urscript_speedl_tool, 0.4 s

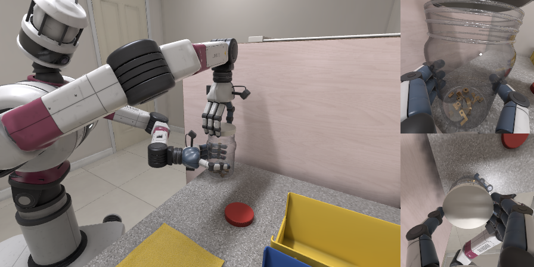R 69 226 664, 0 100 0, -61 0 -79, 91, tips 0 -53 146, 23 52 148, 0 56 147, -23 50 147. L 80 347 660, 100 7 -1, -1 0 -100, 85, tips 0 52 145, 23 -50 146, 0 -50 146, -23 -51 146. Camera 404, 0 35 93, 100 1 0

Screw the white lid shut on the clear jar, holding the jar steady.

speedl(in_tool([0.002, -0.001, 0.026, 0.00, 0.00, 0.00]), a=5) # right
rq_move(100) # right
set_thumb([0.000, 0.000, 0.000]) # right
set_index([0.000, 0.000, 0.000]) # right
set_middle([0.000, 0.000, 0.000]) # right
set_ring([0.000, 0.000, 0.000]) # right
speedl(in_tool([0.000, 0.000, 0.000, 0.00, 0.00, 0.00]), a=5) # left
rq_move(114) # left
set_thumb([0.000, 0.000, 0.000]) # left
set_index([0.000, 0.000, 0.000]) # left
set_middle([0.000, 0.000, 0.000]) # left
set_ring([0.000, 0.000, 0.000]) # left
